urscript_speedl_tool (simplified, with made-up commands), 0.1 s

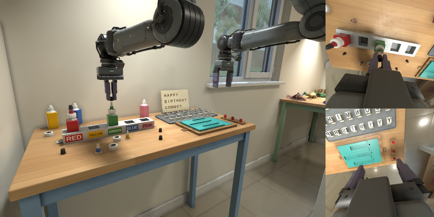R 316 64 871, 0 100 0, 85 0 52, 94. L -213 109 676, 0 100 0, 85 0 52, 14. Base. Camera 269, 0 22 98, 100 -2 0

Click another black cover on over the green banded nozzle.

right: speedl(in_tool([0.000, 0.000, 0.000, 0.00, 0.00, 0.00]), a=5)
right: rq_move(0)
left: speedl(in_tool([0.001, -0.001, 0.060, 0.00, 0.00, 0.00]), a=5)
left: rq_move(233)
set_base([0.000, 0.000, 0.00])
